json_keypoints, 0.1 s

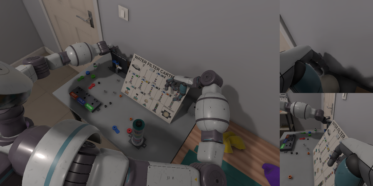R 615 -420 244, -33 33 -88, 71 71 0, 39, tips 22 17 145, 22 98 146, 9 54 93. L 1001 109 41, 20 -26 -95, -87 -50 -4, 73, tips 21 -11 153, 34 -105 155, 9 -105 155. Base. Camera -24 -402 1063, 57 15 -81, 31 -95 4
{"right": {"points": [654.4, -459.4, 349.5, 593.9, -440.4, 243.5, 635.4, -398.7, 243.6], "thumb": [22.2, 17.1, 145.1], "index": [22.2, 98.4, 145.8], "middle": [8.8, 54.5, 92.7]}, "left": {"points": [977.3, 139.7, 154.7, 960.4, 85.4, 39.2, 1041.5, 131.8, 43.3], "thumb": [21.1, -10.8, 153.3], "index": [33.8, -104.6, 154.7], "middle": [8.7, -104.8, 154.7]}, "base": [0.0, 0.0, 0.000]}

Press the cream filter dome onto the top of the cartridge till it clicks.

{"right": {"points": [654.1, -459.9, 349.7, 593.5, -440.9, 243.7, 635.2, -399.1, 243.8], "thumb": [22.1, 17.0, 145.1], "index": [22.2, 98.6, 145.9], "middle": [8.8, 54.6, 92.3]}, "left": {"points": [977.2, 139.1, 141.7, 960.5, 84.7, 26.1, 1041.8, 131.3, 30.5], "thumb": [21.1, -10.9, 153.3], "index": [34.1, -104.6, 154.7], "middle": [8.7, -104.7, 154.7]}, "base": [0.0, 0.1, 0.000]}
